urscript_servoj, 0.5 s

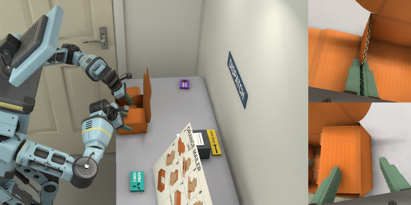R joints 89 18 -76 107 39 -75 78, 521 49 943, 52 37 -77, 22 -93 -30, 66. L joints 71 52 -60 114 40 -77 56, 543 269 879, 53 1 -85, 1 -100 -1, 3. Torso joints 441. Base. Camera 540 -1266 2200, 6 75 -65, 100 -8 0
servoj([1.5448, 0.3114, -1.3296, 1.8666, 0.6876, -1.3158, 1.3535]) # right
rq_move(101) # right
servoj([1.2353, 0.9104, -1.0393, 1.9893, 0.6906, -1.3490, 0.9761]) # left
rq_move(249) # left
set_torso([0.441])
set_base([0.000, 0.000, 0.0000])

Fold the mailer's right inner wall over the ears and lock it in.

servoj([1.5731, 0.1462, -1.4119, 1.6390, 0.6256, -1.4194, 1.3794]) # right
servoj([1.2387, 0.9123, -1.0381, 1.9900, 0.7003, -1.3479, 0.9661]) # left
rq_move(254) # left
set_base([0.000, 0.000, -0.0001])
